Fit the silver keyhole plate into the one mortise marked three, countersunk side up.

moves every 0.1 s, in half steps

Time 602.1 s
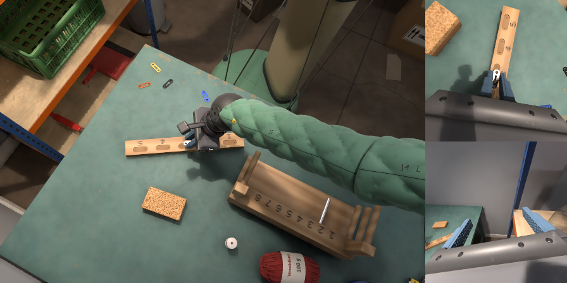C571 R386604395464533413407480530110e493669480 L494702322455589496490500599014e588566266

L490508503e472508498
L487514502
L488516501
L490514500498498501500
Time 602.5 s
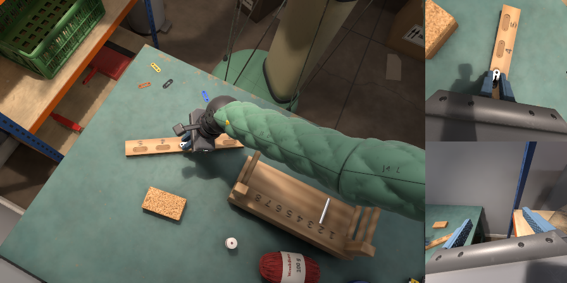C571 R386604395464533413407480530110e493669480 L491706322455589496490500599014e584568266

L494510502
L497508502
L501506502
hold
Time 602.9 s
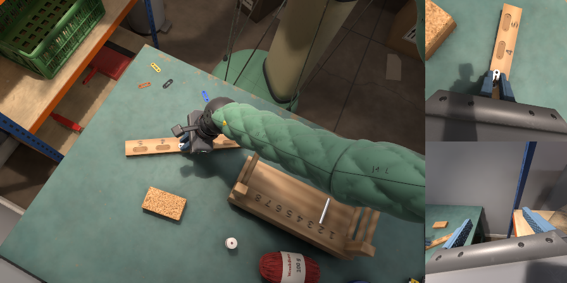C571 R386604395464533413407480530110e493669480 L490708322455589495489500599014e582570266

hold
hold
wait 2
L502500503500500500510
L502500503500500500507
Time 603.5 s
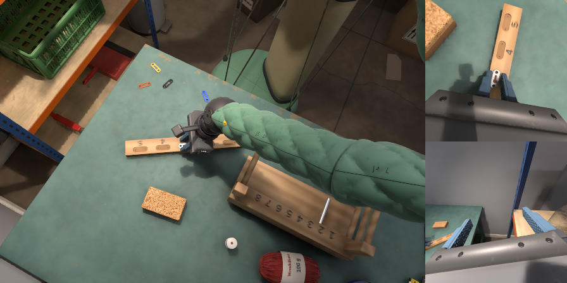C571 R386604395464533413407480530110e493669480 L490708322455589495489500599024e582570266

hold
hold
L503496500
L503490500
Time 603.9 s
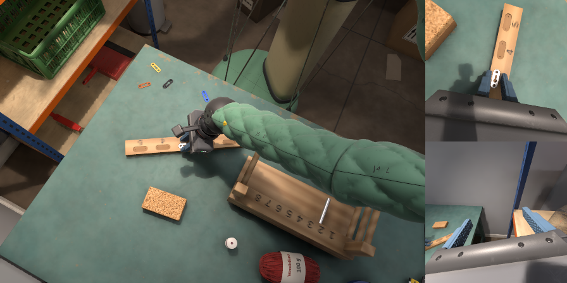C571 R386604395464533413407480530110e493669480 L490708322455589495489500599021e582569266

L501486502500500500479
hold
hold
hold
L502500503
